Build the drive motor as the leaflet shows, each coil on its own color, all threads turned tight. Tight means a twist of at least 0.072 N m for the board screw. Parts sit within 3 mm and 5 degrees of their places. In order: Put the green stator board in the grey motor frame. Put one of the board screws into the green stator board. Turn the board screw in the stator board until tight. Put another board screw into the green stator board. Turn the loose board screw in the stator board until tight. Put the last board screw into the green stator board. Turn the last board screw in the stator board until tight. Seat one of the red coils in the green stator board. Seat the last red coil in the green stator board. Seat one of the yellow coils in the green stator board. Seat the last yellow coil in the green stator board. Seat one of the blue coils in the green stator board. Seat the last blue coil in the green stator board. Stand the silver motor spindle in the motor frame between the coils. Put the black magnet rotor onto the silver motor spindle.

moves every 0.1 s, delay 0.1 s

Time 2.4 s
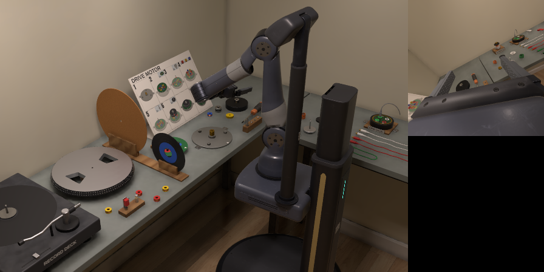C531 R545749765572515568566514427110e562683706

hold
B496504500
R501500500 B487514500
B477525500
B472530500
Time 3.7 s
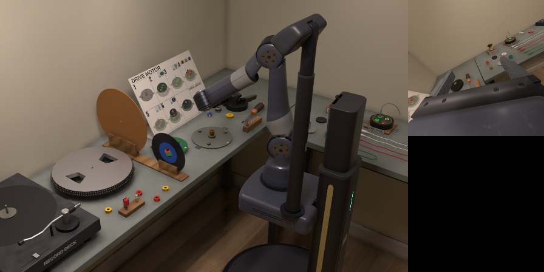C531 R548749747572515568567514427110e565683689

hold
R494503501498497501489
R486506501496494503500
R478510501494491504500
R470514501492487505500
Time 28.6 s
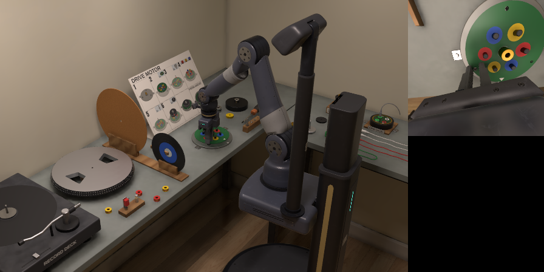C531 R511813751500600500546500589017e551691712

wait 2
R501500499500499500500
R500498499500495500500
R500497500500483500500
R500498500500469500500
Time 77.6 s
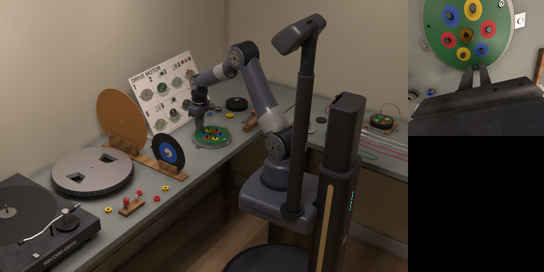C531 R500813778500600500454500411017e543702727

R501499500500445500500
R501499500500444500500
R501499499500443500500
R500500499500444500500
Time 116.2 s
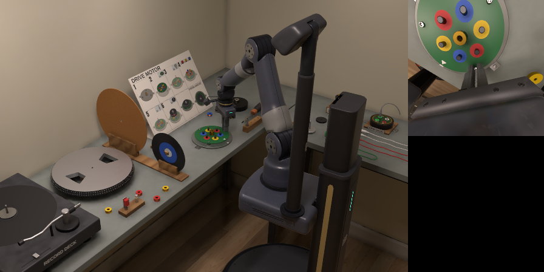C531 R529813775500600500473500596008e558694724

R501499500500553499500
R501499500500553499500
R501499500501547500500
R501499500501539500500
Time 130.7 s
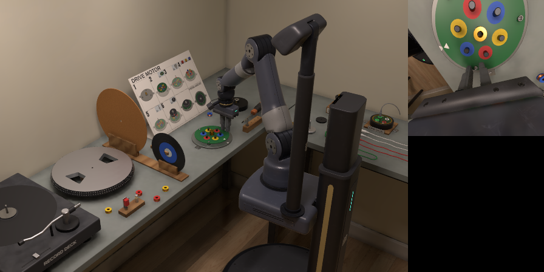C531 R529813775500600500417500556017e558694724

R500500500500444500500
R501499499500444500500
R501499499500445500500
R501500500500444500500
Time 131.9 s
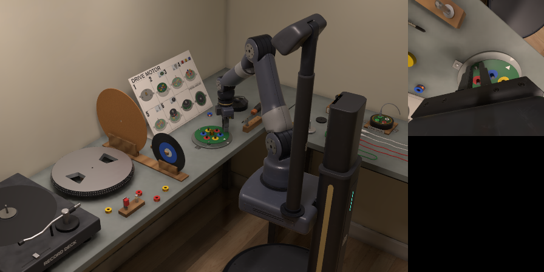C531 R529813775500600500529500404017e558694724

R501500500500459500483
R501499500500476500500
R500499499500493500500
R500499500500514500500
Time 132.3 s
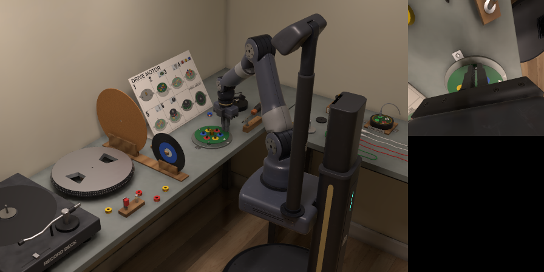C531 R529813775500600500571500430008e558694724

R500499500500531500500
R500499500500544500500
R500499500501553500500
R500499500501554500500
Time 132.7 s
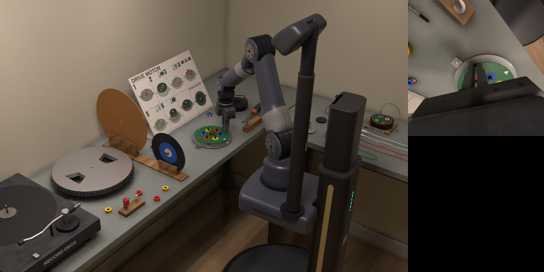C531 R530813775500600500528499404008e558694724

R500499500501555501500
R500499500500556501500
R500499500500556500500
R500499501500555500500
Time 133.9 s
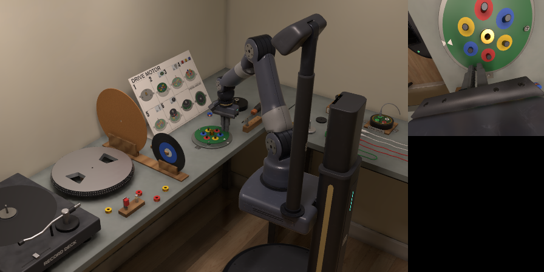C531 R529813775500600500419500559008e558694724

R501499501501556500500
R501499501501556500500
R501499501501555500500
R501499500501555500500
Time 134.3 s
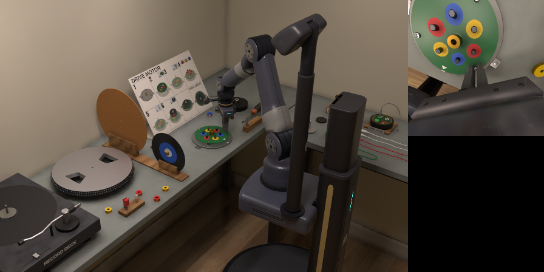C531 R529813775500600500489500599008e558694724

R501499500500554500500
R501499500500548500500
R501499500500539500500
R501499500500524500500
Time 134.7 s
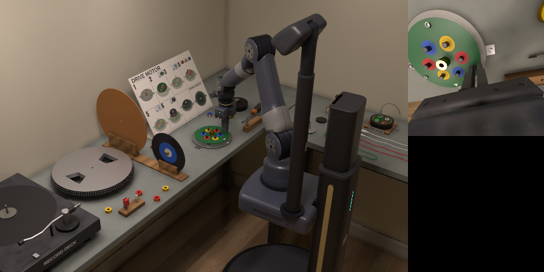C531 R529813775500600500560500580008e558694724

hold
hold
hold
R501498500501499500510
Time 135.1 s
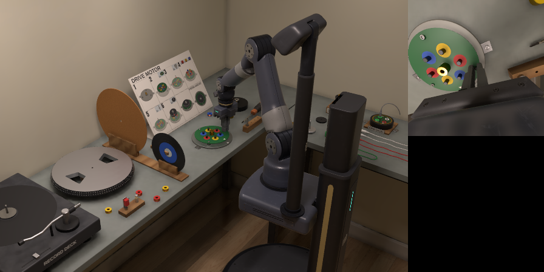C531 R529813775500600499570501571008e558694724

R501498500501495500509
R500499499500483500500
R500500499500469500500
R500500500500458500500
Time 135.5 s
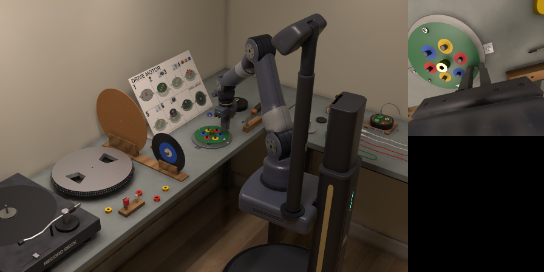C531 R529813775500600500556500583017e558694724

R501500500500451500500
R501500500500448500500
R501500500500448500500
R500499500500446500500
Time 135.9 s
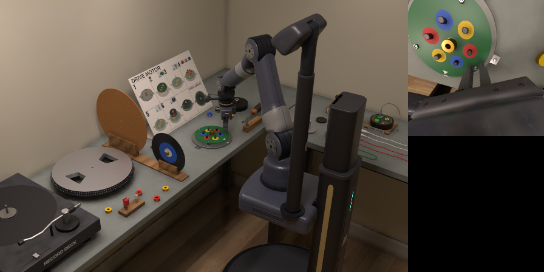C531 R529813775500600500488500599017e558694724

R500499499500447500500
R500500499500448500500
R500500500500447500500
R500500500500446500500
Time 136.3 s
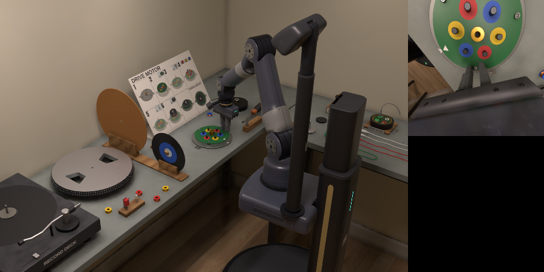C531 R529813775500600500421500561017e558694724

R501499500500446500500
R501499499500447500500
R501500499500448500500
R500500500500447499500
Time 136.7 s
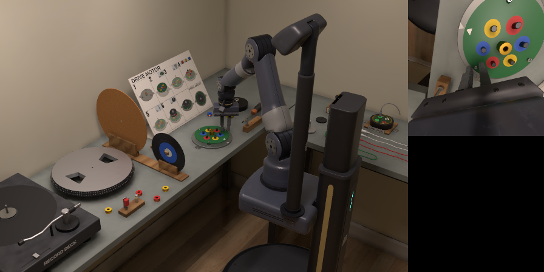C531 R529813775499600500400499496017e559694724

R500500500500447499500
R500499500499447500500
R501499500499447500500
R501500500500448500500
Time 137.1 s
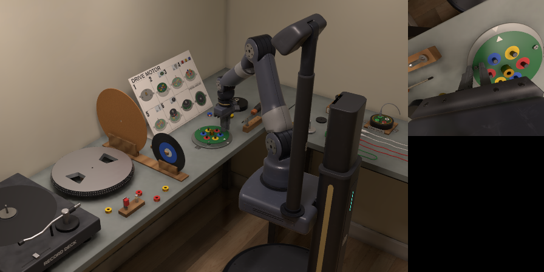C531 R529813775500600500440500420017e558694724

R500500499500446500500
R500499499500446500500
R500499500500446500500
R501500500500447500500
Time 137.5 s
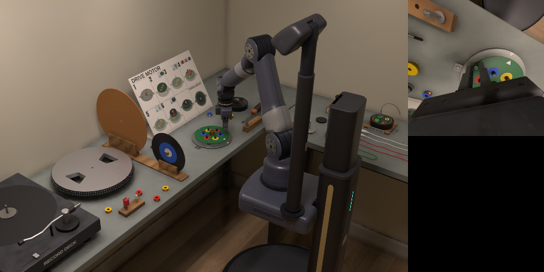C531 R529813775500600500516500401017e558694724

R501500500500448500500
R501500500500447500500
R500499500500448500500
R500499499500446500500
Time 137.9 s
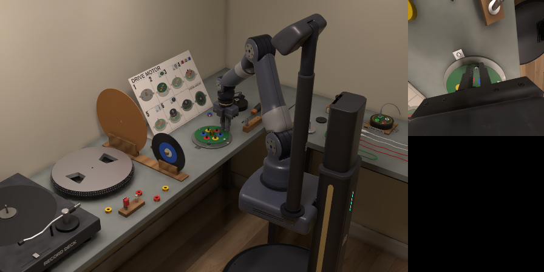C531 R529813775500600500581500441017e558694724

R500499499500448500500
R501500500499454500500
R501500500499461500483
R500500500500477500500
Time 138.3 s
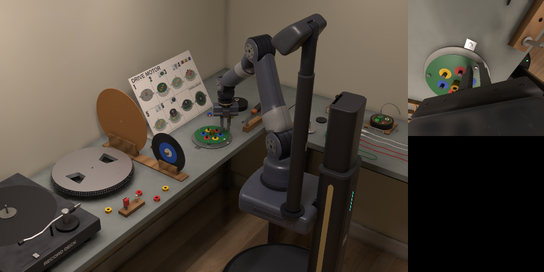C531 R529813775500600500600500509017e558694724

R500499500500490500500
hold
hold
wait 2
R500499500501516500500
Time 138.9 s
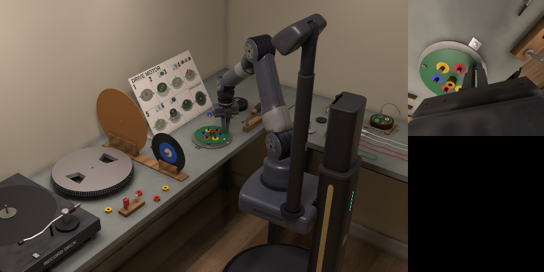C531 R529813775500600499597500524007e558694724

R500499500501532500500
R500499500500543501500
R500499500500549501500
R500499500501553500500
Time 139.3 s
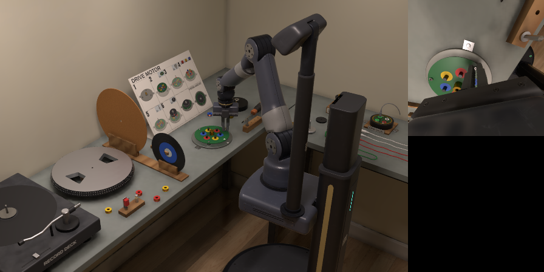C531 R529813775500600500599500484007e558694724

R500499500501553500500
R500499500500554500500
R500499500500554500500
R500499500500554500500
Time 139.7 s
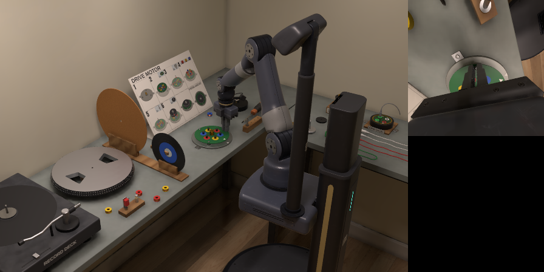C531 R530813775500600500558500419007e558694724

R500499500500554500500
R500499500500554500500
R500499500501553500500
R500499500501554500500
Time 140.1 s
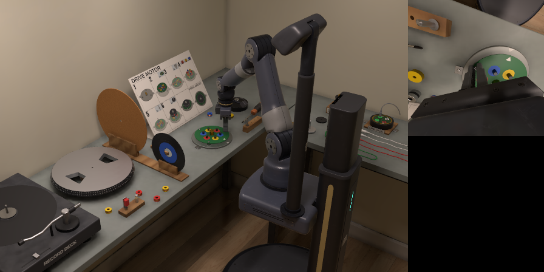C531 R530813775500600499492499400007e558694724

R500499501501553500500
R500499501500554500500
R500499501501553500500
R500499501501553500500
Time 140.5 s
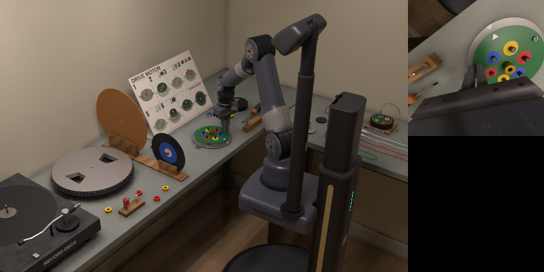C531 R529813775500600499417500445007e558694724

R500499501501555500500
R500499501501554501500
R501500499500486500500
hold
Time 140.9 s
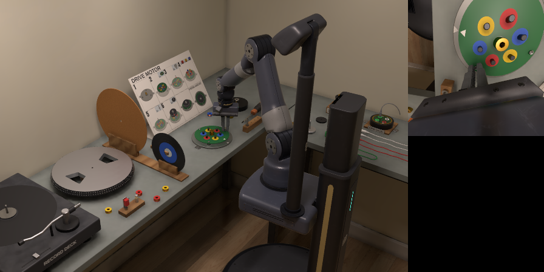C531 R529813775500600500402500520008e558694724

hold
R501500499
hold
R501500499500506500500
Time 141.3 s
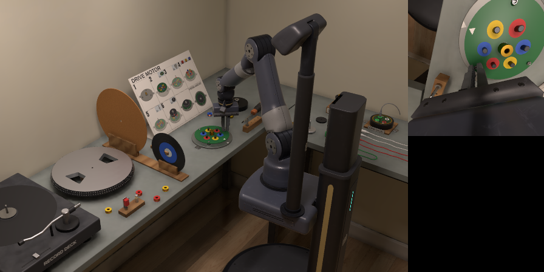C531 R529813775500600500401500489008e558694724

R501500499500525500500
R501500499500542500500
R500500499500549500500
R500500499500544500500
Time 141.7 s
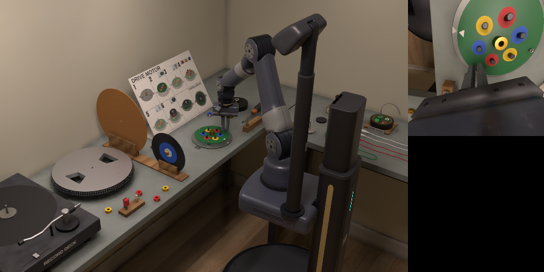C531 R529813775500600500401500514008e558694724

R500500500500529500500
R501500500500519500500
R501500500500529500500
R501500500501543500500
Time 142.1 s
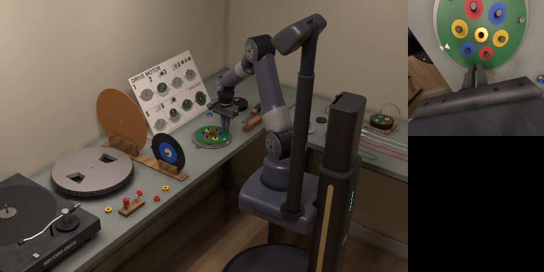C531 R529813775500600499424501566007e558694724

R501500500501549499500
R500500499500544499500
R500500499500526500500
hold
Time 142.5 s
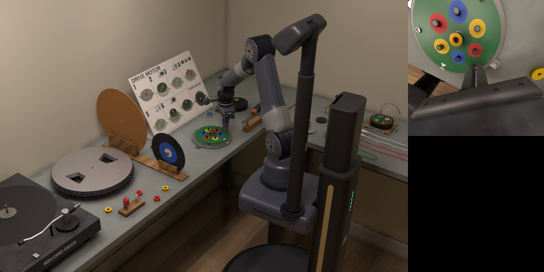C531 R529813775501600500479501598007e558694724

hold
R501500500500500500510
hold
hold
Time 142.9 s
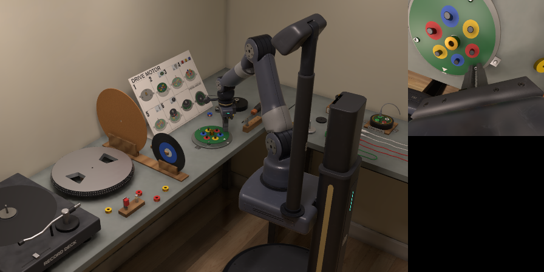C531 R529813775500600500487500599007e558694724

hold
hold
R500499500500489500500
R500499499500473500500
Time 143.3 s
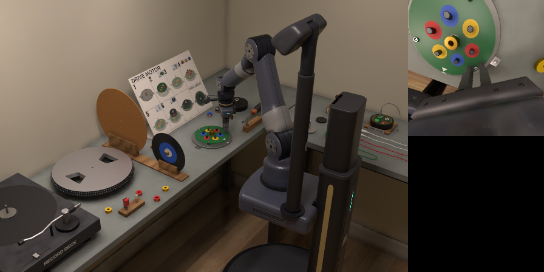C531 R529813775500600500485500599017e558694724

R500499499499459500500
R500500500499451500500
R500500500499446500500
R501500500500444501500
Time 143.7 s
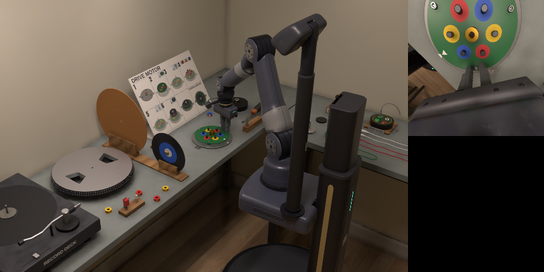C531 R529813775501600499429501571017e558694724

R501499500500445501500
R501499500500445500500
R500500500499444500500
R500500499499445500500
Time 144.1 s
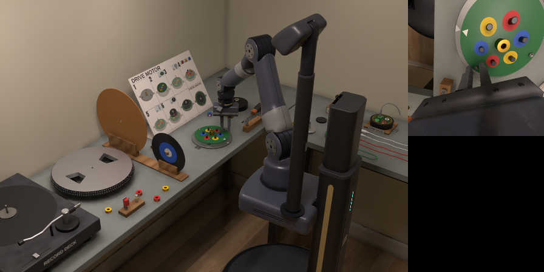C531 R529813775500600500400500496017e558694724

R500500499499445500500
R500499500500444500500
R501499500500445501500
R501499500499446501500
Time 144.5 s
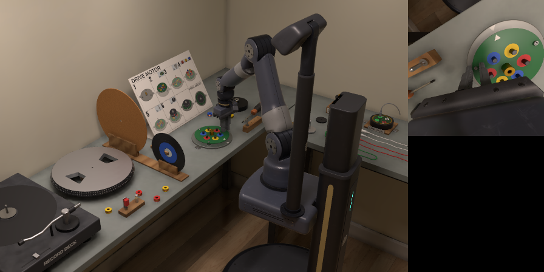C531 R529813775501600500435500424017e558694724

R501500500499445500500
R500500500500445500500
R500500499500451500500
R500499499500457500500
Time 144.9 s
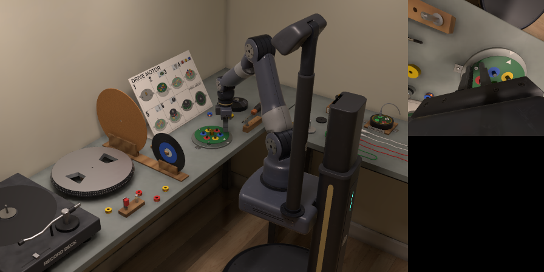C531 R529813775500600499511499401017e558694724

R500499500500472500500
R501499500500488500500
R501500500
hold
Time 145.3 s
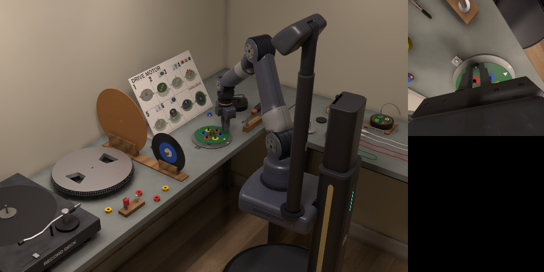C531 R529813775501600500543499410017e558694724

hold
R500495500
R500489499500500500525
R501480494500498500500
R502473487501494499500
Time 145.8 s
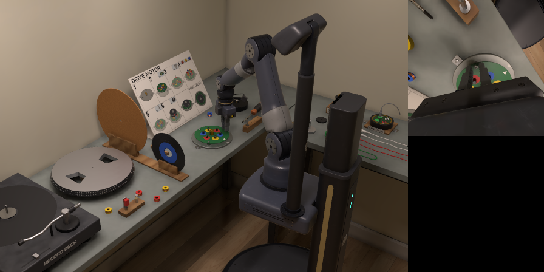C531 R529811775501600500543499410021e559693723

R503479476502489498500
R505490466502485497500
R505498462502483497500
R505500461502483497500
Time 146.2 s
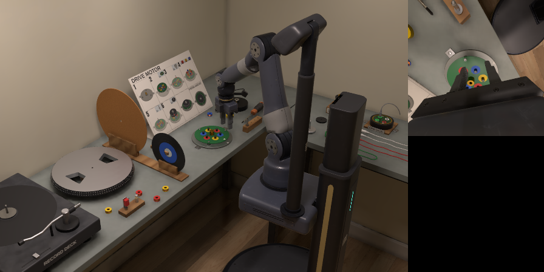C531 R531803765503600502556500417042e563688712

R505500461502482497500
R505499461503482497500
R505499461503483497500
R504500460503482497500
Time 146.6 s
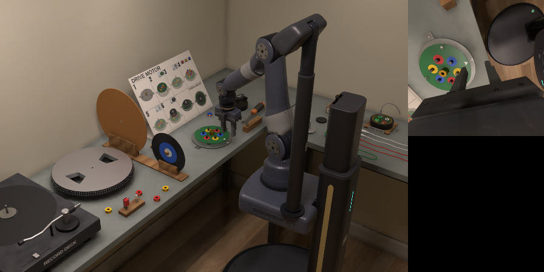C531 R532803749507599508576500435042e567684700

R503500462503482498500
R502499462503482498500
R500499463503483498500
R497500464504483499500
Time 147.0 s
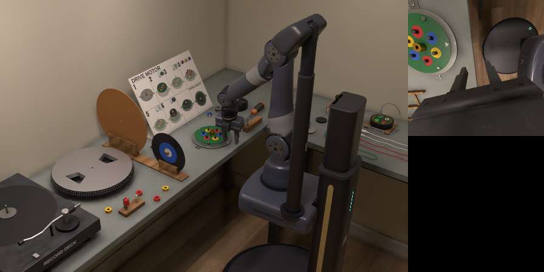C531 R534803732507599515591500457042e574682689

R495500465504483499500
R493499466503483499500
R490499466503482499500
R487500466504482500500
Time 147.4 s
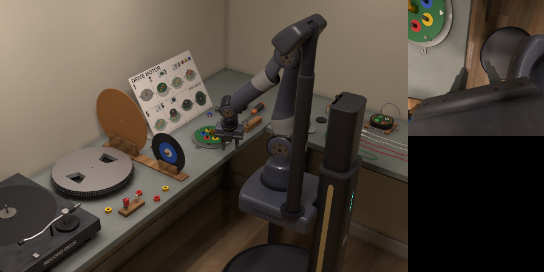C531 R532803716505597523598500482042e580681684

R485500467504482500500
R482500468503482501500
R479499469503483501500
R476499470503483501500
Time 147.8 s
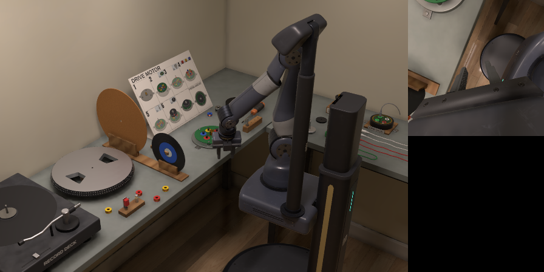C531 R526802702497595530600500510042e581681683

R474500470504482501500
R471500471504482501500
R470499473503483502500
R467499474503483502500
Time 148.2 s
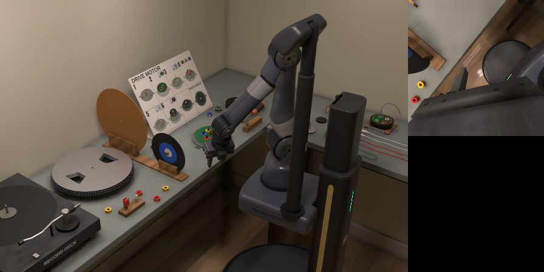C531 R515802689488593534594499535042e573681682

R465499475503483503500
R462500474503482503500
R462499475503482503500
R462499475503482503500
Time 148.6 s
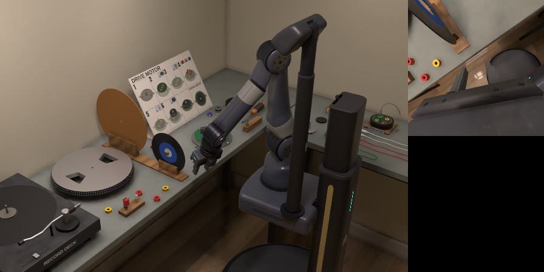C531 R502802679477591534583500556042e564683677

R462499475502482503500
R463499475502482504500
R463499474502482504500
R462499473502482504500
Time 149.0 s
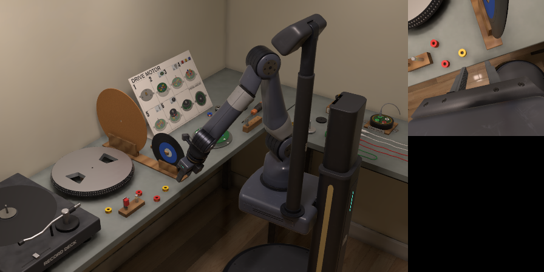C531 R483802667463588530563500578042e555686672

R464501475502483504500
R468504477501485504500
R478508485501490503500
R491511494500495502500
